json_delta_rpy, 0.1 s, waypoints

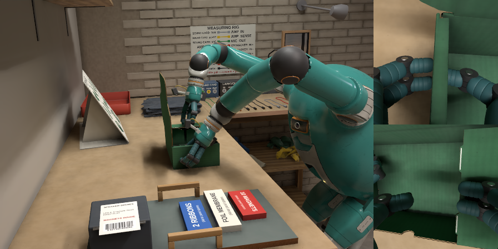R 558 -55 97, 25 21 -94, 6 -98 -21, 47, tips 0 -33 130, 12 32 131, -12 31 131. L 606 114 21, 65 0 -76, 1 -100 1, 5, tips 0 12 128, 12 -9 130, -12 -10 130. Base. Camera 749 1202 455, -14 -95 -27, -99 16 -3

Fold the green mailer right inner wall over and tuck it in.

{"right": {"position": {"x": -0.8, "y": -47.0, "z": 45.5}, "rotation": {"roll": 10.2, "pitch": 0.2, "yaw": 2.9}, "thumb": {"thumb_x": 0.0, "thumb_y": -0.3, "thumb_z": 0.0}, "index": {"index_x": 0.0, "index_y": -0.3, "index_z": 0.1}, "middle": {"middle_x": 0.0, "middle_y": 2.5, "middle_z": 0.3}}, "left": {"position": {"x": 0.6, "y": 0.6, "z": -6.3}, "rotation": {"roll": 0.4, "pitch": -1.0, "yaw": -0.1}, "grip": 0.00, "thumb": {"thumb_x": 0.0, "thumb_y": -5.0, "thumb_z": -2.2}, "index": {"index_x": 0.0, "index_y": 6.6, "index_z": -2.9}, "middle": {"middle_x": 0.0, "middle_y": 5.1, "middle_z": -2.2}}, "base": {"forward": 0.3, "left": 0.2, "turn_left": 0.0}}
